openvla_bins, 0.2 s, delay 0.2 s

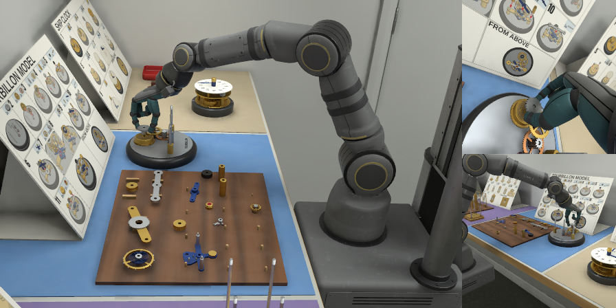R -208 -66 1268, -10 91 40, -90 -25 35, 14, tips 13 22 104, 13 58 105, 5 38 52. Base. Camera 1477, 6 -88 -47

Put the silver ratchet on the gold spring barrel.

128 129 128 128 128 128 0 128 128 128 128 128 128 128 128 128 128 128 128
